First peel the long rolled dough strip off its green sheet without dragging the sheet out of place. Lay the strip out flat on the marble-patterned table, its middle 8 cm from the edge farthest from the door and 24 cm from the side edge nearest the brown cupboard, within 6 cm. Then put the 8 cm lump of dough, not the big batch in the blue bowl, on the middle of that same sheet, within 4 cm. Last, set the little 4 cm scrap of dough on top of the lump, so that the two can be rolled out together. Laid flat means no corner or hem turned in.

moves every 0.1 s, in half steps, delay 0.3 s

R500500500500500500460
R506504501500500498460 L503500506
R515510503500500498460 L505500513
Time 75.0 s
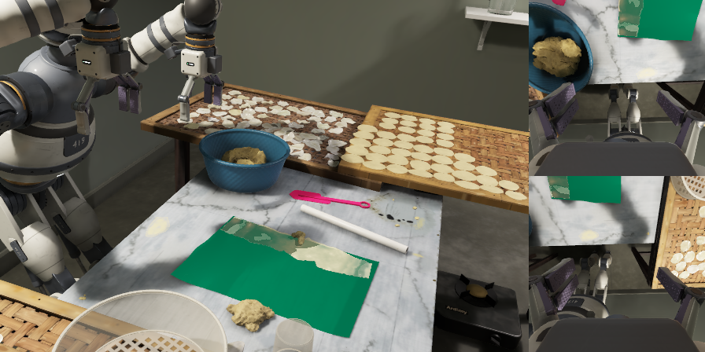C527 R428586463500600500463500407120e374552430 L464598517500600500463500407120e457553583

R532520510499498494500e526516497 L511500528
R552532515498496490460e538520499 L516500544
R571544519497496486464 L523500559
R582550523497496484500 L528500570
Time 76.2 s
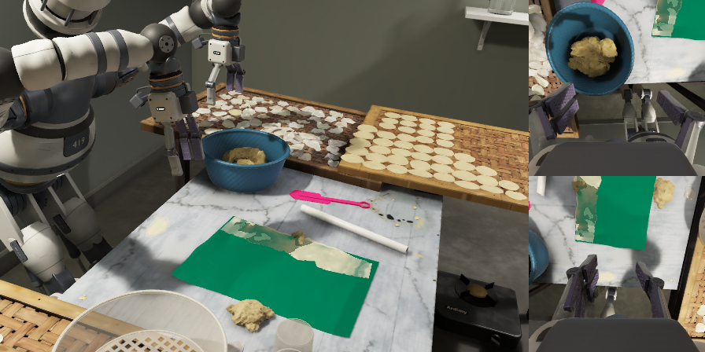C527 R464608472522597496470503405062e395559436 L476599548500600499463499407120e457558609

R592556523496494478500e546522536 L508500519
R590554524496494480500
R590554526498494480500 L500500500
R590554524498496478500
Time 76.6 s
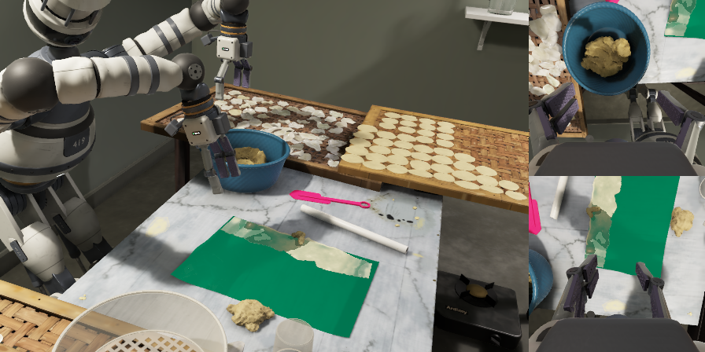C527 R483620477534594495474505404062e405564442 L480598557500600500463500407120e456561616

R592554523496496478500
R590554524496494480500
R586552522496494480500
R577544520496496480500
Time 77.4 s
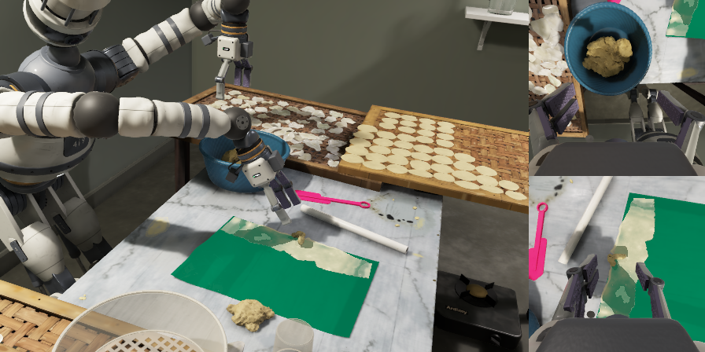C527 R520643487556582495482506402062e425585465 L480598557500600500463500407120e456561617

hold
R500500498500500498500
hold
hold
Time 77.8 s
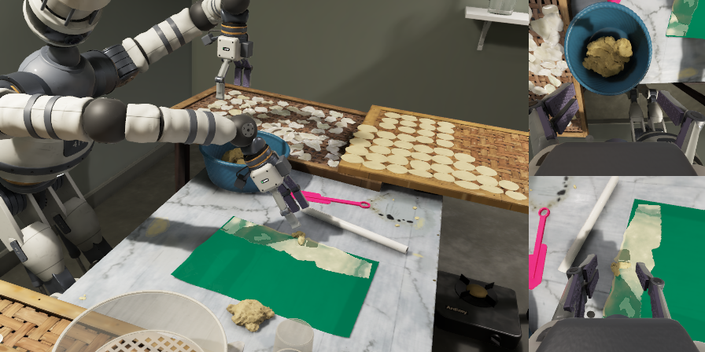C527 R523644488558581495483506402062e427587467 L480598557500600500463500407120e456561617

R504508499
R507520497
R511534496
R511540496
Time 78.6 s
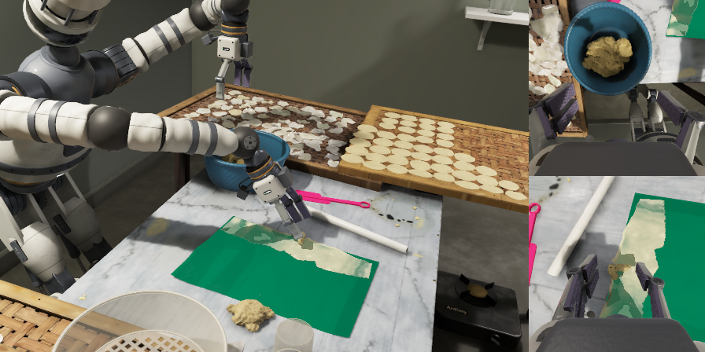C527 R525652486559581495483506402062e428593470 L480598557500600500463500407120e456561617

R501504516
R502502520
R501500518
R503500514
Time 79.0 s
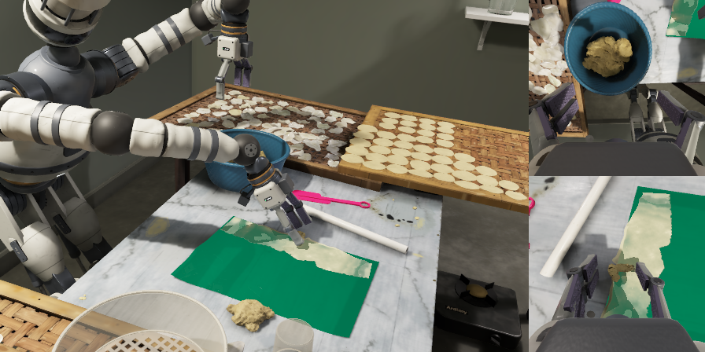C527 R525655488559581495483506402062e428595472 L480598557500600500463500407120e456561617

hold
hold
hold
R500500502
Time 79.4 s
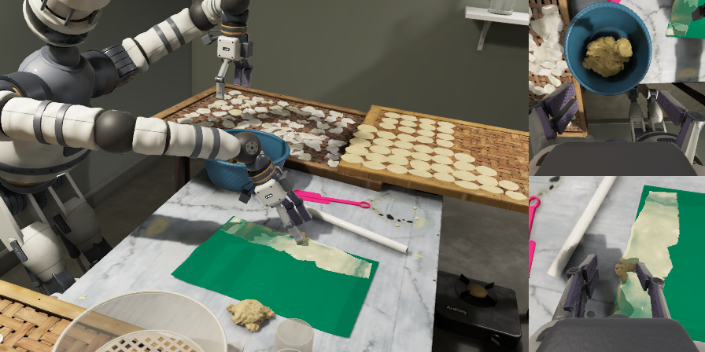C527 R526655491559581495483506402062e429596474 L480598557500600500463500407120e456561617

R499500506
R501500514
R501500518
R502500520
R502500520
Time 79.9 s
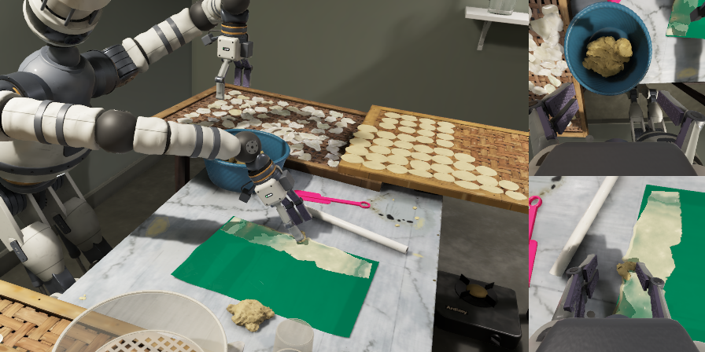C527 R526655492559581495483506402062e429596475 L480598557500600500463500407120e456561617

R502500520
R503500518
R503500516
R502500510
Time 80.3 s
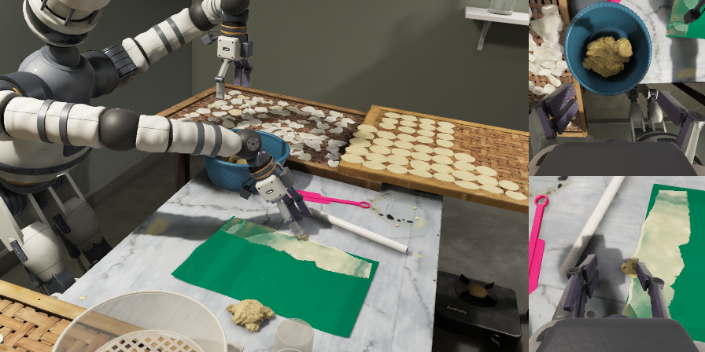C527 R526655496559581495483506402062e429596479 L480598557500600500463500407120e456561617

hold
hold
hold
R500498498
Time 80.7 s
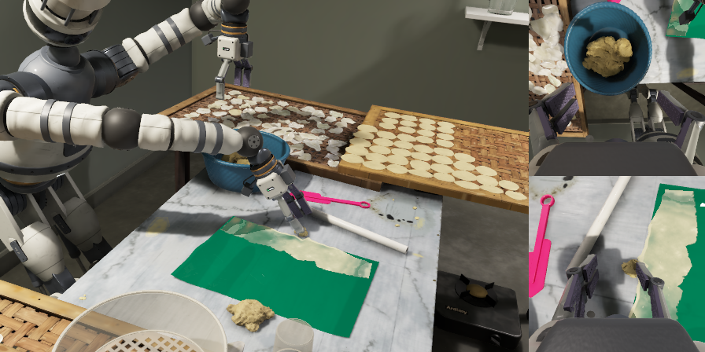C527 R527655499559581495483506402062e429597482 L480598557500600500463500407120e456561617

R499492496502502500500
R499482494506510497500
R499472494509516494460
R504472489513524491460
R510478486517528491460
R513490485519530490500
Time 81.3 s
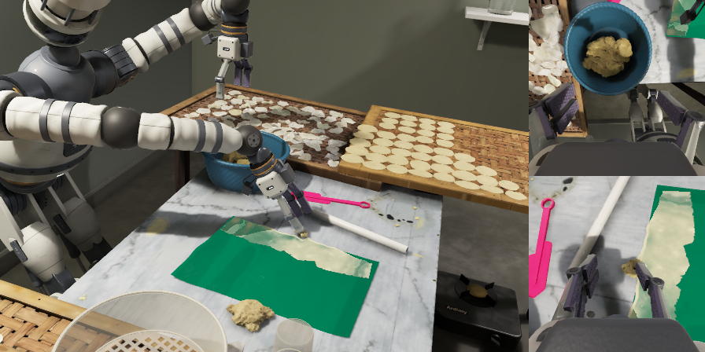C527 R527653498559580494480508402062e429596480 L480598557500600500463500407120e456561617

R517496483519532490460
R517502483519532490473
R517502483518532488500
R515508483515528491500
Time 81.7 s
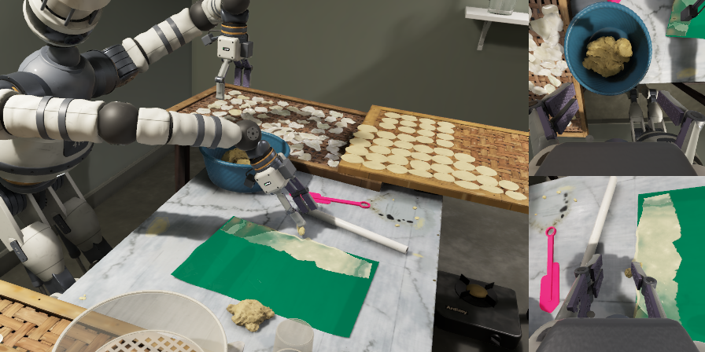C527 R528649496563577491463520409035e429593479 L480598557500600500463500407120e456561617

R512514486513522493500
R507522493507514497500
R502526498504506499500
R491522506501502506500
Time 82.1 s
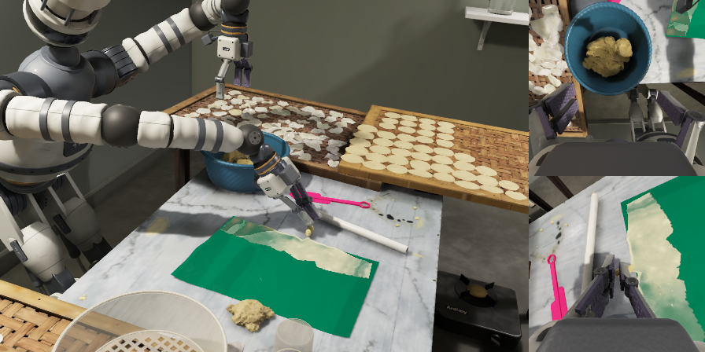C527 R532650492566574486444535425007e429597483 L480598557500600500463500407120e456561617

R478514512503500514500
R467508519504500522500
R459504522505500526500
R456502525505500526500
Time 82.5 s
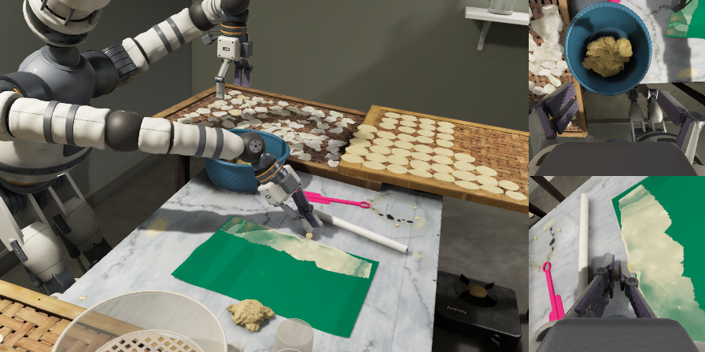C527 R531654492564576485440537429007e429600485 L480598557500600500463500407120e456561617

R454500525507500525500
R453500523507500525500
R455502523505500526500
R455500523505500526500
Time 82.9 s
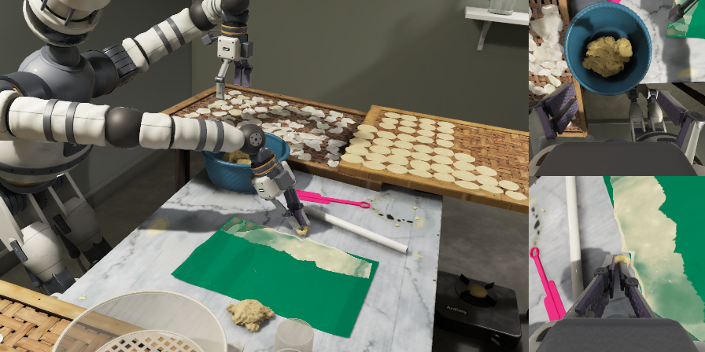C527 R524655496552585488435530430007e430597485 L480598557500600500463500407120e456561617

R455500523504500524500
R461500522504500520500
R472498515503500516500
R485490509504500509500
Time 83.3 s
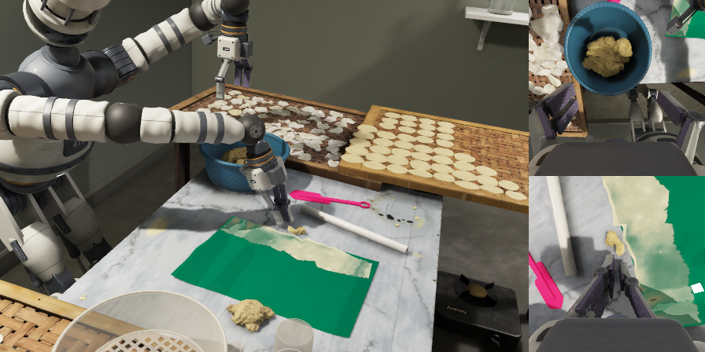C527 R515655501536593492431521431007e430595486 L480598557500600500463500407120e456561617

R494482501503502506533
R495474497501508504500
R493474495501514504500
R489480494503524504500
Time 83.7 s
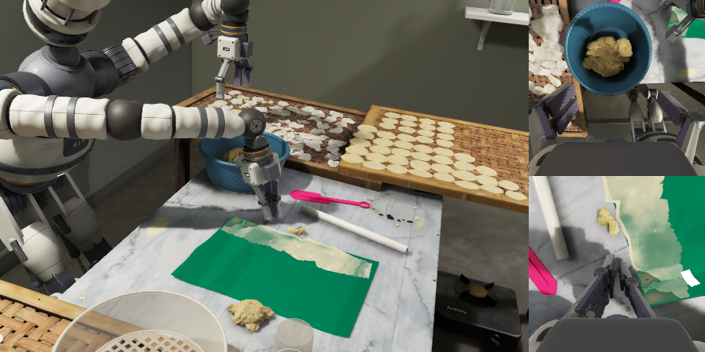C527 R509655504526596494429515431007e430595488 L480598557500600500463500407120e456561617

R484486491505532505500
R480490490507536505500
R480492490507536507500
R481494487507538507500
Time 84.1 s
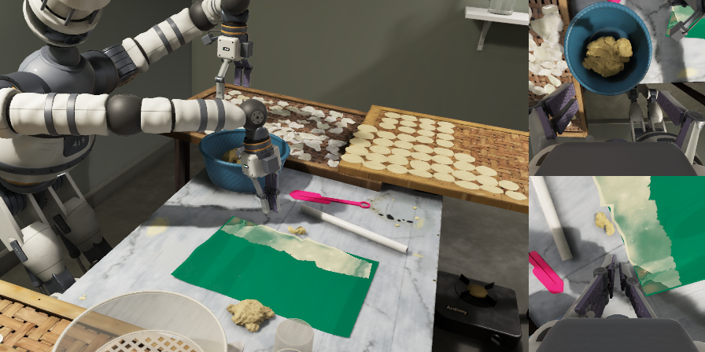C527 R508650503523597493422514439014e429592489 L480598557500600500463500407120e456561617

R480494490507538507500
R480492490505538507500
R480492490505536507500
R482492491507536507500
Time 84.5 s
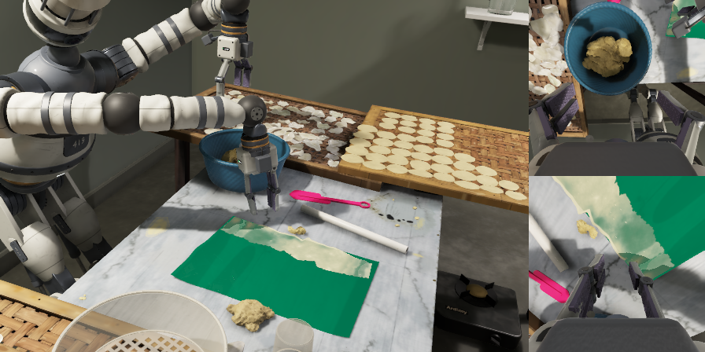C527 R504648501517598493408513463040e429590485 L480598557500600500463500407120e456561617

R482492489507538507500
R481494487505538505500
R480494490505538507500
R480494490507536507500
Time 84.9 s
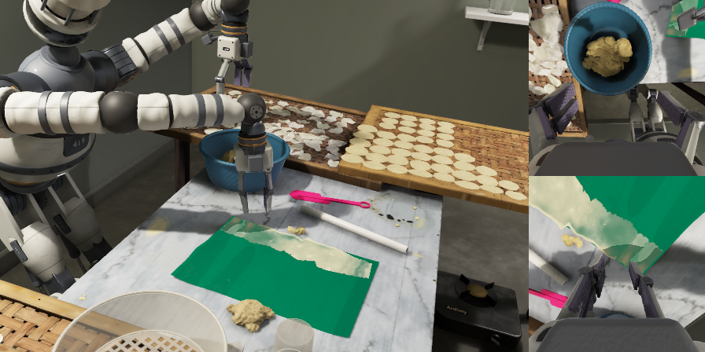C527 R499646499510599494401510493040e429588481 L480598557500600500463500407120e456561617

R480492490507536507500
R482492489505536507500
R484492493505532505500
R487496494505526503500
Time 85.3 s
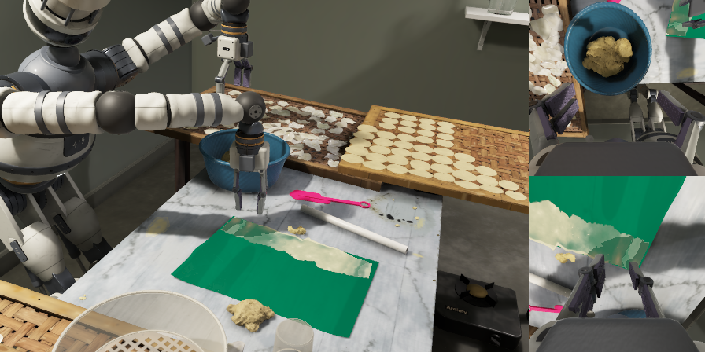C527 R496645497505600496402506517040e429587478 L480598557500600500463500407120e456561617

R491498496503516504500
R495498497
R498498500500502502500
R500500500
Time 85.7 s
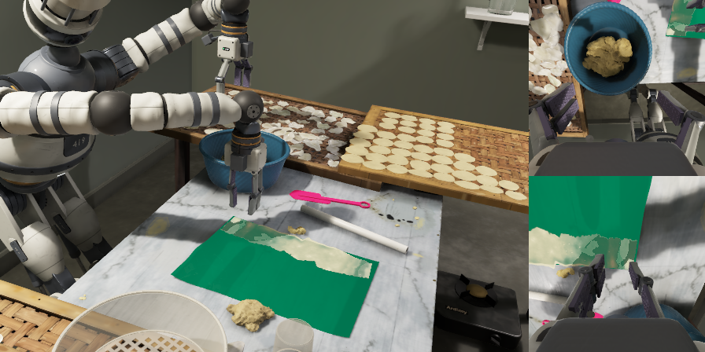C527 R492643495501600499409501541040e428586473 L480598557500600500463500407120e456561617

hold
hold
R500508500
R498520500
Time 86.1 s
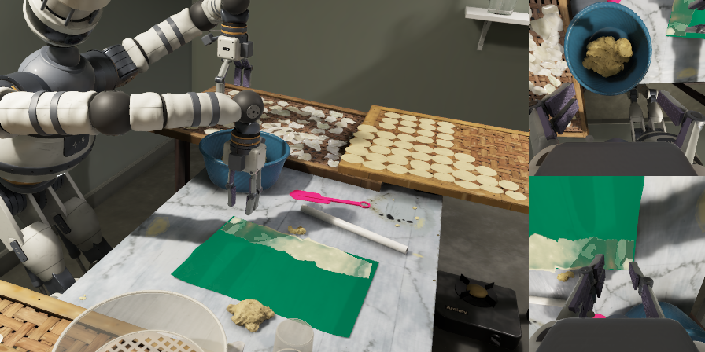C527 R492643495500600500410500543040e428586474 L480598557500600500463500407120e456561617

R498534500
R498544500
R498544502
R498538500
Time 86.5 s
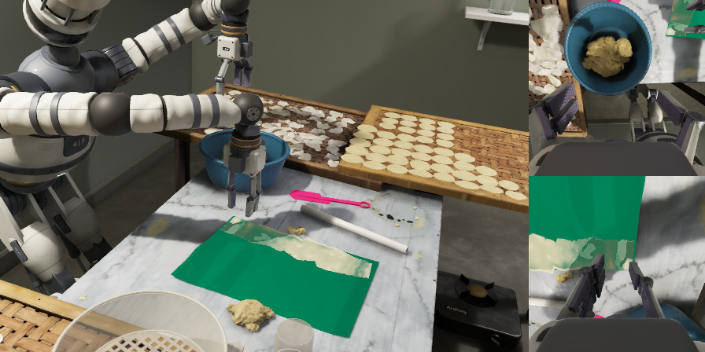C527 R492645495500600500409500542040e428587473 L480598557500600500463500407120e456561617

R498530500
R500522500
R500514502
R500508502
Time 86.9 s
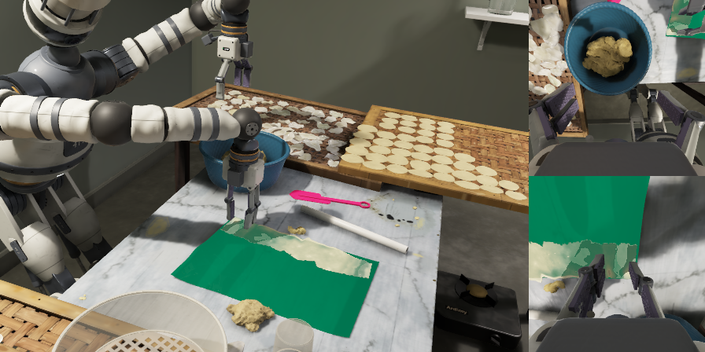C527 R491654495500600500410500543040e428591472 L480598557500600500463500407120e456561617

R500504500
hold
hold
R500506500500500500494
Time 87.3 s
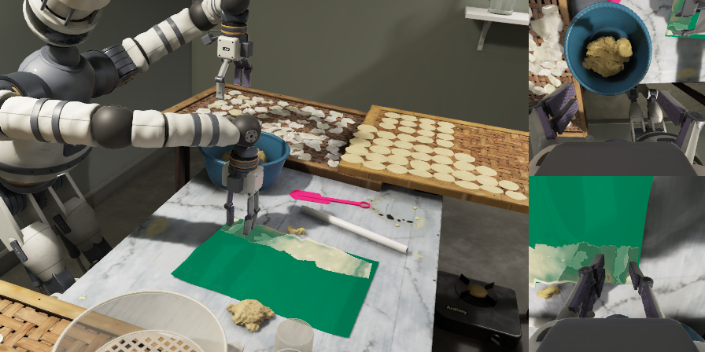C527 R491657495500600500410500543040e428592472 L480598557500600500463500407120e456561617

R500506500500500500490
hold
R500506500500498500490
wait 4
R500506500500498500490
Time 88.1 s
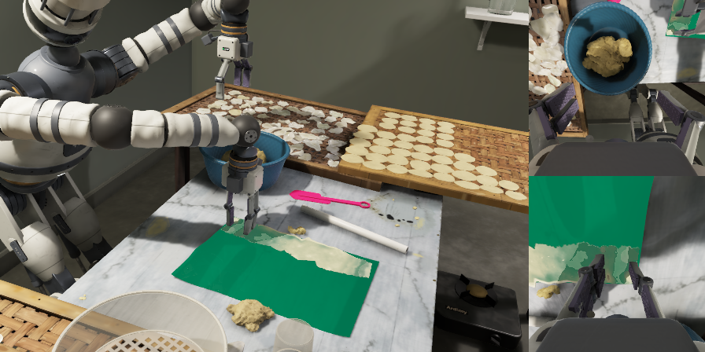C527 R491657495500600500409500542040e428592472 L480598557500600500463500407120e456561617

R500506500500498500490
R500506500500498500490
hold
R502508498
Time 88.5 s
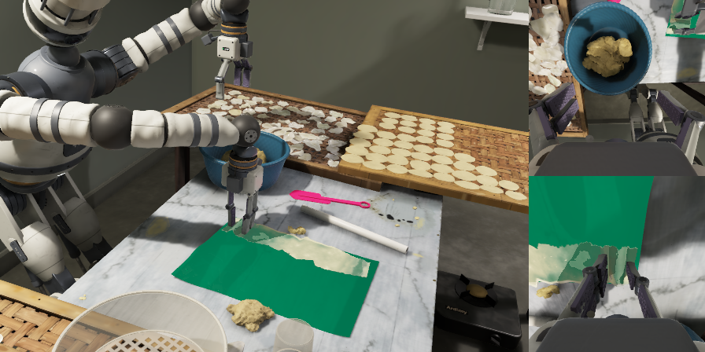C527 R491657495500600500409500541031e428592472 L480598557500600500463500407120e456561617

R502508498500500500490
R500508498500500500490
R500508500500500500493
R500508500500500500494
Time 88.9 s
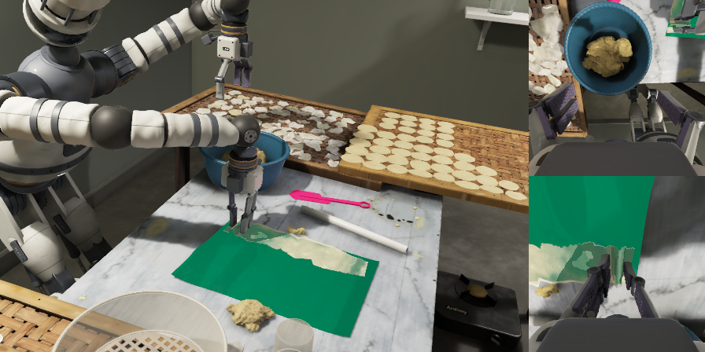C527 R491657495500600500409500540022e428593472 L480598557500600500463500407120e456561617

hold
R500506500500500500495
hold
hold
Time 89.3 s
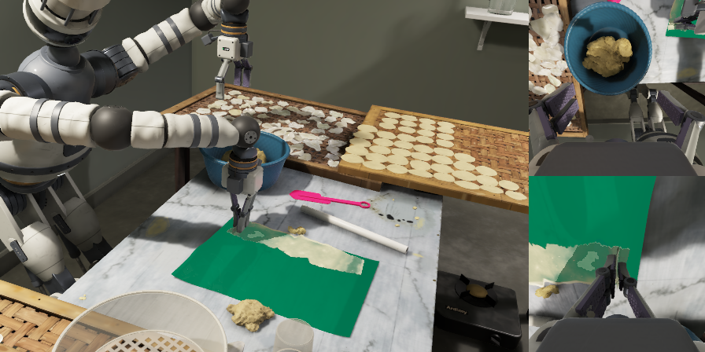C527 R491657495500600500409500540003e428593472 L480598557500600500463500407120e456561617

hold
hold
hold
R500502500
R502496498500502498500
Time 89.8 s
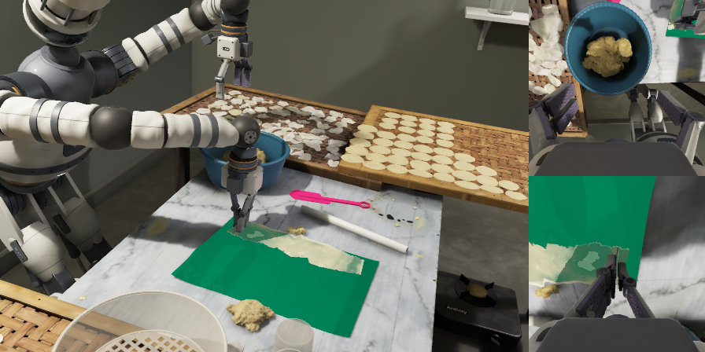C527 R491657495501600500409501540002e428593472 L480598557500600500463500407120e456561617

R506482497497502494500
R513466493494504489500
R522450490490504481500
R532440486489502474500
R537436483486500468500
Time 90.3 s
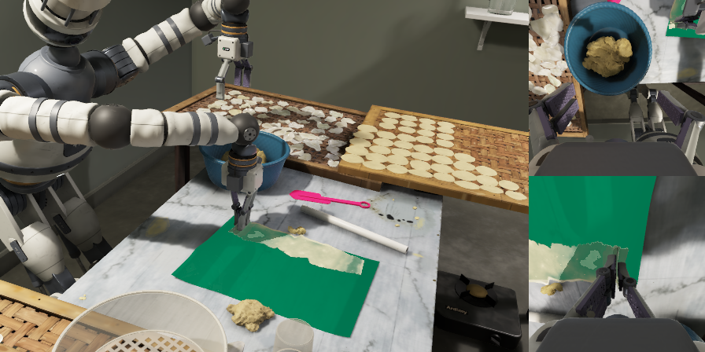C527 R492655495503600498409504541002e428591471 L480598557500600500463500407120e456561617

R543432480485500466500
R545432479485500466500
R549432478485498464500
R549434478485498464500
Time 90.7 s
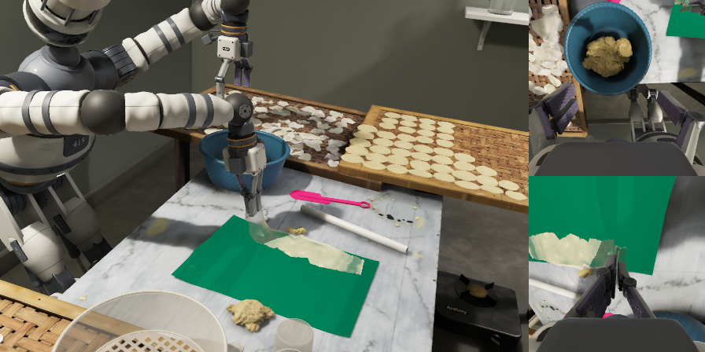C527 R500641491525596488413528541002e425581467 L480598557500600500463500407120e456561617

R550434476485498464500
R552434474483498465500
R552434476483496465500
R554432475485496464500
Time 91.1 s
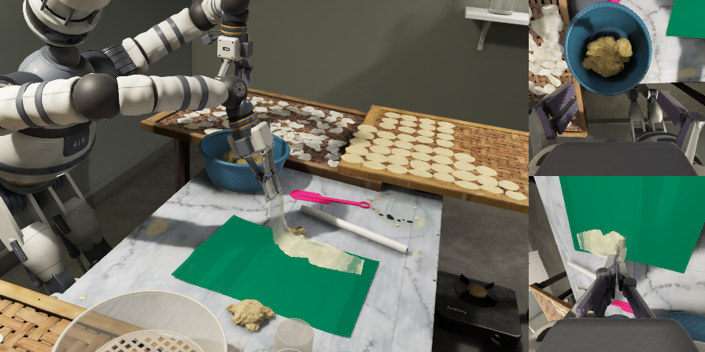C527 R509628487545587480421550537002e424576466 L480598557500600500463500407120e456561617

R552432476485496464500
R554430473485492464500
R552428474487488466500
R545418477490484469500
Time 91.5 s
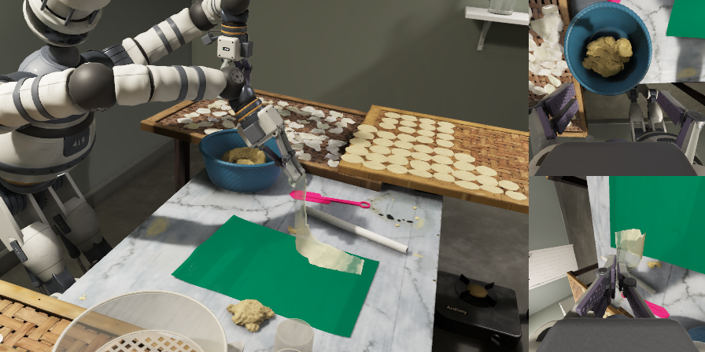C527 R520614482565570472436571528002e422571466 L480598557500600500463500407120e456561617

R533412481493480473500
R522404486494478479500
R512406490495478483500
R507424495498482488500
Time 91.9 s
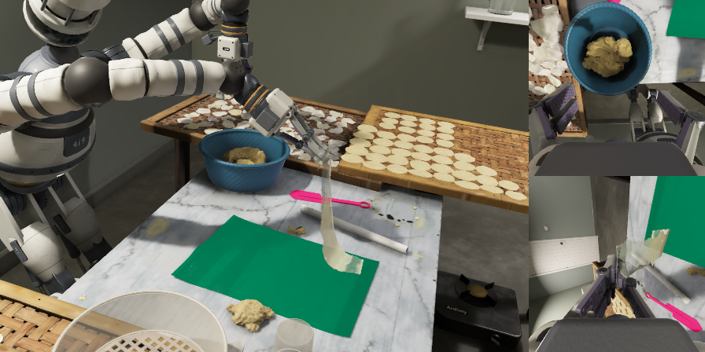C527 R530598477582551474451586516002e421569465 L480598557500600500463500407120e456561617

R503452495499488492500
R504476497
hold
hold
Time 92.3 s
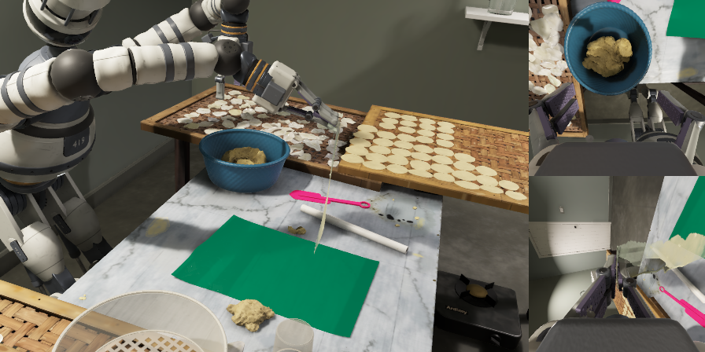C527 R532581475589542484459591508002e418564461 L480598557500600500463500407120e456561617

hold
hold
hold
hold
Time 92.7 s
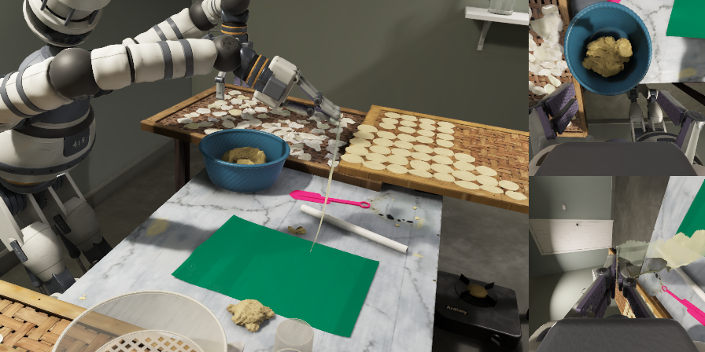C527 R532579475590541485460591507002e417564461 L480598557500600500463500407120e456561617

R496500503500498500500
R493500503500496500500
R487500507498492500500
R482500512498488502500
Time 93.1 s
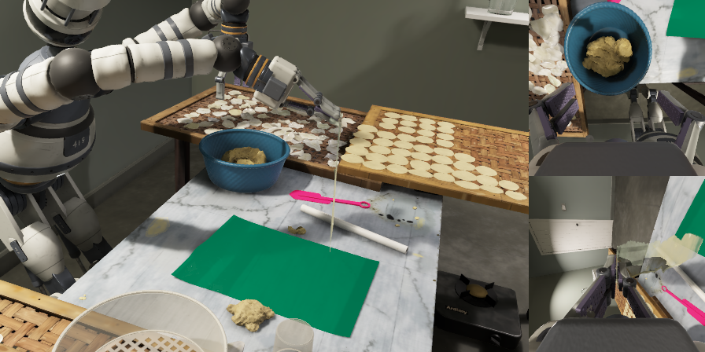C527 R532579475590541485460591507002e417564461 L480598557500600500463500407120e456561617

R474500515498484502500
R467500520498482502500
R462500524498478502500
R454500527499474504500
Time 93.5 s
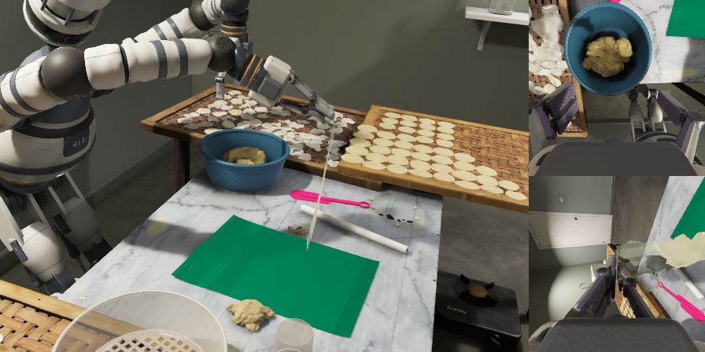C527 R529579477591541491459591503002e415563457 L480598557500600500463500407120e456561617

R448502528499470504500
R443500533497466505500
R438500536497464507500
R436500539497462507500
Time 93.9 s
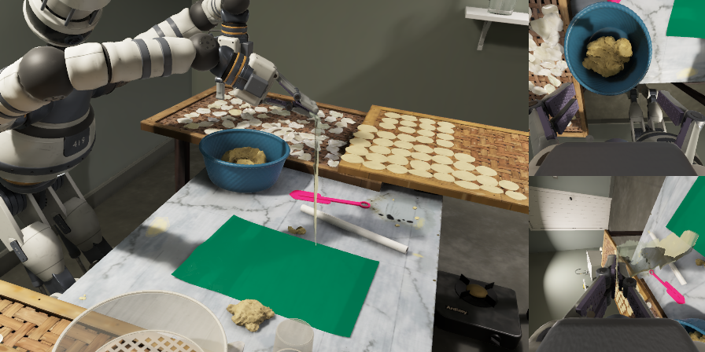C527 R520579482590543505457590495002e409561449 L480598557500600500463500407120e456561617

R436502539497462507500
R436502539497460507500
R434502539497460507500
R434502539497460507500
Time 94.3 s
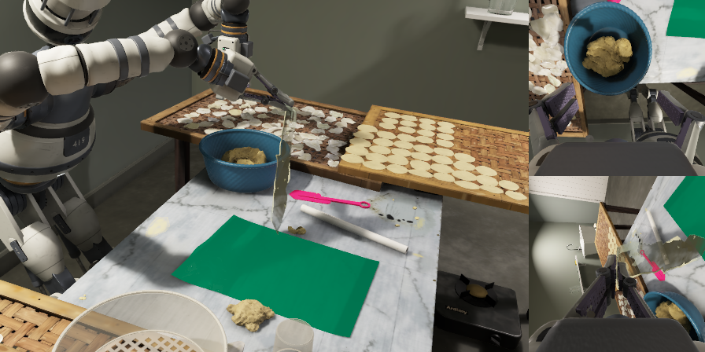C527 R507579489585546527457589483002e402561441 L480598557500600500463500407120e456561617

R432502539497462505500
R432500539497462505500
R434502539497460507500
R434502539497460507500
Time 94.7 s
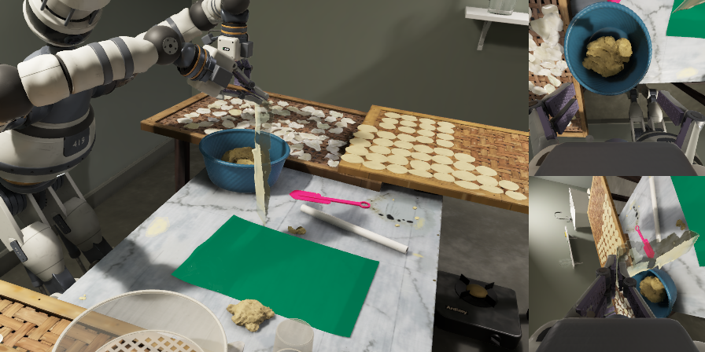C527 R494579497573550547461587470002e398565434 L480598557500600500463500407120e456561617

R436502537497462507500
R437502534497464507500
R443500533497466505500
R448502528497470505500
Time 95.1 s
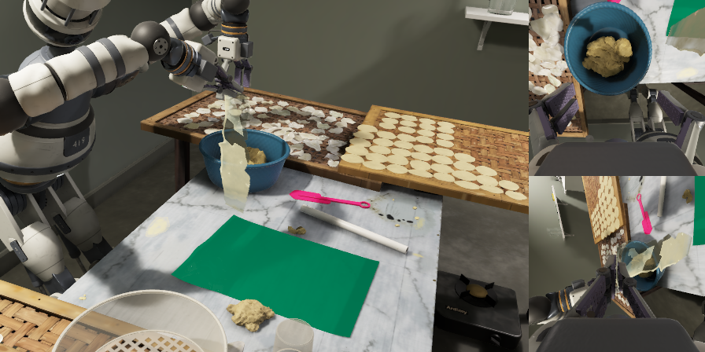C527 R480579505557553563467585458002e396570431 L480598557500600500463500407120e456561617

R454508517497474505500
R456518504495478505500
R458530484491482508500
R458544463487486509500
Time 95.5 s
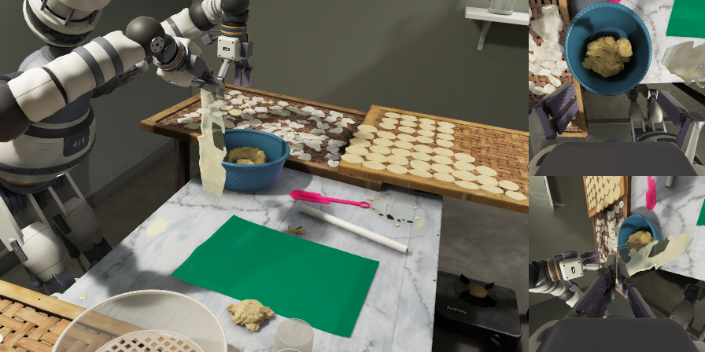C527 R469580511540556572475583450002e397572430 L480598557500600500463500407120e456561617

R461556446483488509500
R463564436480492510500
R468568429478496510500
R471572424475500509500
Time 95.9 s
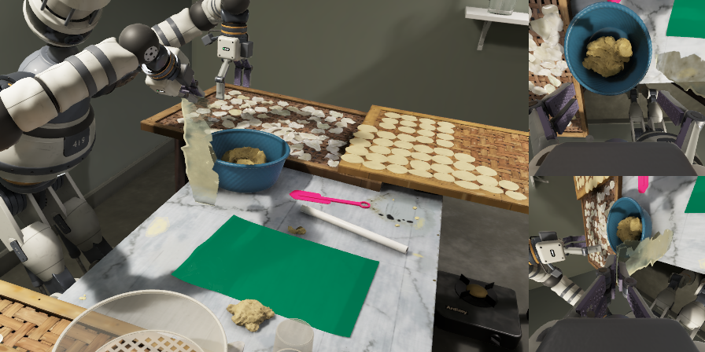C527 R460587507529562573478578442002e394575427 L480598557500600500463500407120e456561617

R473574422475500509500
R473576422474500511500
R476576425474500511500
R474580428472500511500
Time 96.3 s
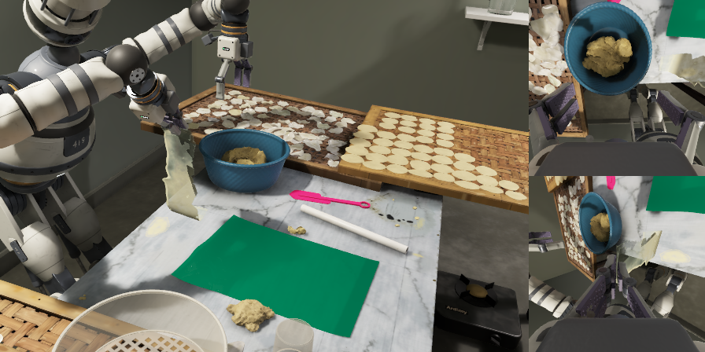C527 R453601492524574563475567430002e387579422 L480598557500600500463500407120e456561617

R474582428472500511500
R476580429471500510500
R477582431471500510500
R477582435469500510500
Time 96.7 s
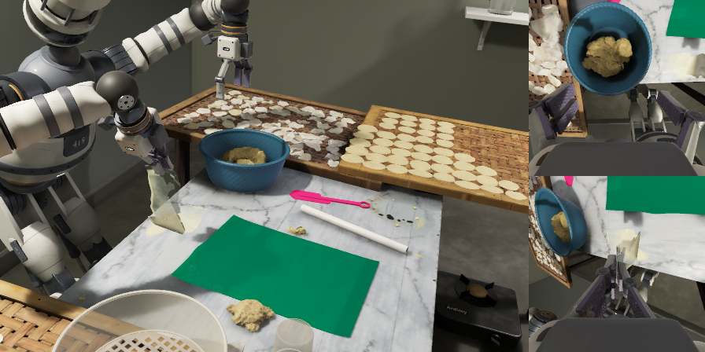C527 R447617477518586548470552420002e380583418 L480598557500600500463500407120e456561617

R478580439468500512500
R479576445468500512500
R482574450468500512500
R486568458469500510500
